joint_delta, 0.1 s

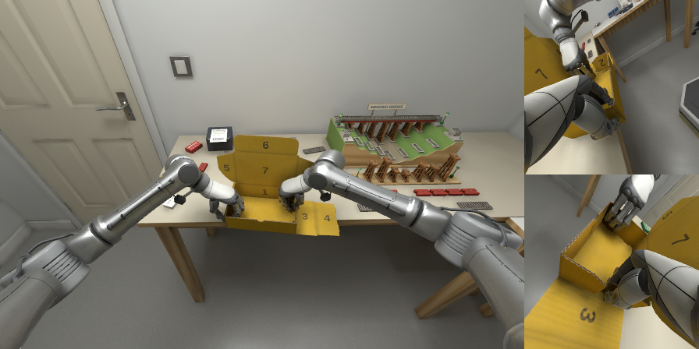R joints 47 41 -53 97 71 -61 -24, 649 -117 868, 5 -9 -99, 24 97 -7, 0, tips 17 40 134, 23 53 134, 6 53 134, -11 52 131. L joints 40 36 -38 99 81 -76 -35, 597 102 884, -9 -4 -100, -6 100 -3, 12, tips 17 -39 131, 23 -65 132, 6 -70 132, -11 -79 130. Torso joints 774. Base. Camera 138 0 1480, 75 -2 -66, -2 -100 0

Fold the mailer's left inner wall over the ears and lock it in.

R496496496492501504494500t503527489i499488495m500495497r500498498 L507495500487521500429488t502472488i499512497m500508499r500504500
